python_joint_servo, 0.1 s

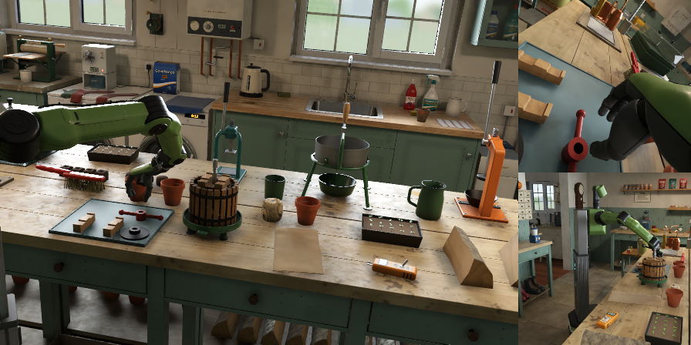R joints -47 100 68 47 72, 419 -544 89, 11 8 -99, 78 61 14, 40, tips 15 19 125, 24 75 126, 6 74 126, -10 40 66. Torso joints 752. Base. Camera -1205 -116 766, 83 -45 -33, -46 -89 7
arm.servo_j([-0.816, 1.752, 1.193, 0.827, 1.260])
arm.gripper.move(0.040)
arm.move_thumb(0.015, 0.019, 0.125)
arm.move_index(0.024, 0.075, 0.126)
arm.move_middle(0.006, 0.074, 0.126)
arm.move_ring(-0.010, 0.040, 0.066)
torso.move(0.752)
base.move(0.000, 0.000, 0.000)

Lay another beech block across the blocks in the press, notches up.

arm.servo_j([-0.924, 1.836, 1.248, 0.984, 1.256])
arm.move_thumb(0.015, 0.020, 0.125)
arm.move_index(0.023, 0.075, 0.126)
arm.move_middle(0.006, 0.075, 0.126)
